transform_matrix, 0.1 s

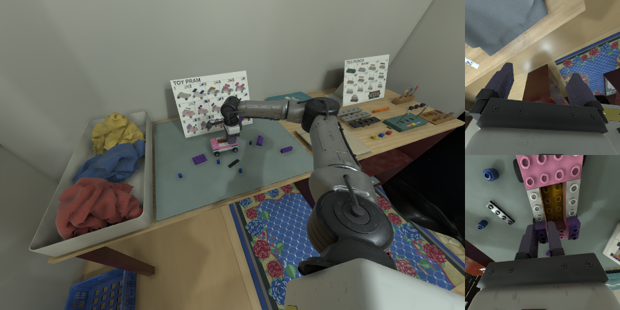R 405 -610 86, 0 0 -100, 63 -78 0, 20. L 366 446 307, 0 0 -100, 0 -100 0, 94. Head -69 47. Camera 189 -74 594, 25 -63 -73, -93 -36 0
right matrix: 0.780 0.625 0.000 0.405 0.625 -0.780 -0.001 -0.610 -0.001 0.000 -1.000 0.086; gripper: 0.020
left matrix: 1.000 0.000 0.000 0.366 0.000 -1.000 0.000 0.446 0.000 0.000 -1.000 0.307; gripper: 0.094
head: -1.198 0.821

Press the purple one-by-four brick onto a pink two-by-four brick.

right matrix: 0.781 0.625 0.001 0.404 0.625 -0.781 -0.001 -0.611 0.000 0.001 -1.000 0.102
left matrix: 1.000 0.001 0.000 0.366 0.001 -1.000 0.000 0.446 0.000 0.000 -1.000 0.307
